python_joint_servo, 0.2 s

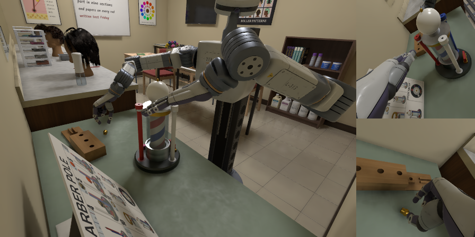R joints 65 62 -73 112 40 -78 91, 572 -307 66, 10 14 -99, 82 -57 0, 13, tips 15 27 123, 16 67 125, 6 43 73, -10 40 65, -22 39 59. L joints 86 44 -66 77 110 -80 -42, 607 192 247, 1 -6 -100, -24 97 -6, 29, tips 56 -104 74, 27 -144 97, 4 -153 102, -18 -145 98, -40 -123 85. Torso joints 576. Base. Camera 932 446 470, -69 -58 -44, -66 75 5
right.servo_j([1.127, 1.077, -1.276, 1.957, 0.703, -1.353, 1.593])
right.gripper.move(0.013)
right.move_thumb(0.015, 0.027, 0.123)
right.move_index(0.016, 0.067, 0.125)
right.move_middle(0.006, 0.043, 0.073)
right.move_ring(-0.010, 0.040, 0.065)
right.move_little(-0.022, 0.039, 0.059)
left.servo_j([1.503, 0.767, -1.147, 1.349, 1.918, -1.404, -0.733])
left.gripper.move(0.029)
left.move_thumb(0.056, -0.104, 0.074)
left.move_index(0.027, -0.144, 0.097)
left.move_middle(0.004, -0.153, 0.102)
left.move_ring(-0.018, -0.145, 0.098)
left.move_little(-0.040, -0.123, 0.085)
torso.move(0.576)
base.move(0.000, 0.000, 0.000)

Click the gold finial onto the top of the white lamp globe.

right.servo_j([1.127, 1.078, -1.276, 1.958, 0.703, -1.353, 1.593])
right.gripper.move(0.019)
right.move_thumb(0.015, 0.023, 0.124)
right.move_index(0.015, 0.071, 0.125)
right.move_middle(0.006, 0.043, 0.074)
right.move_ring(-0.010, 0.040, 0.066)
right.move_little(-0.021, 0.040, 0.059)
left.servo_j([1.490, 0.768, -1.163, 1.298, 1.889, -1.433, -0.790])
left.gripper.move(0.030)
left.move_thumb(0.056, -0.105, 0.075)
left.move_index(0.026, -0.144, 0.097)
left.move_middle(0.005, -0.153, 0.102)
